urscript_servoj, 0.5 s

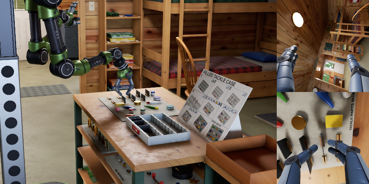R joints -21 5 97 -15 -68 -156, 526 -75 68, -5 0 -100, -100 3 5, 26, tips 0 -22 145, 12 21 146, -12 21 147. L joints 48 -6 143 0 -70 0, 411 588 477, 64 71 29, 19 22 -96, 126, tips 0 75 145, 12 -74 147, -12 -74 147. Torso joints 732. Base. Camera -250 -2331 718, 35 90 -26, 93 -36 1
servoj([-0.3662, 0.0862, 1.6870, -0.2567, -1.1790, -2.7238]) # right
rq_move(203) # right
set_thumb([0.000, -0.022, 0.145]) # right
set_index([0.012, 0.021, 0.146]) # right
set_middle([-0.012, 0.021, 0.147]) # right
servoj([0.8417, -0.1111, 2.5005, 0.0042, -1.2192, -0.0041]) # left
rq_move(0) # left
set_thumb([0.000, 0.075, 0.145]) # left
set_index([0.012, -0.074, 0.147]) # left
set_middle([-0.012, -0.074, 0.147]) # left
set_torso([0.732])
set_base([0.000, 0.000, 0.0000])

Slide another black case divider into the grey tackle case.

servoj([-0.3714, 0.0896, 1.6788, -0.2450, -1.1675, -2.7328]) # right
rq_move(202) # right
set_thumb([0.000, -0.023, 0.145]) # right
set_base([0.000, 0.000, -0.0001])
